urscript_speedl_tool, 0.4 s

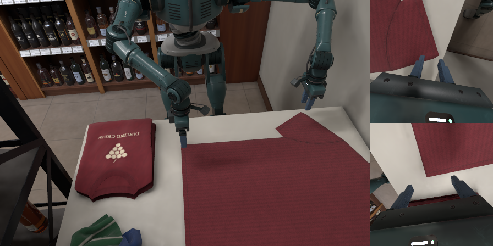R -54 780 666, -1 100 0, 6 1 -100, 96. L 447 798 815, 0 100 -1, -5 1 100, 35. Base. Camera 1678, -4 73 68, 100 6 0

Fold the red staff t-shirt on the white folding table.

speedl(in_tool([0.003, 0.007, 0.096, 0.00, 0.00, 0.00]), a=5) # right
rq_move(167) # right
speedl(in_tool([0.001, -0.006, 0.071, 0.00, 0.00, 0.00]), a=5) # left
rq_move(174) # left
set_base([0.000, 0.000, 0.000])
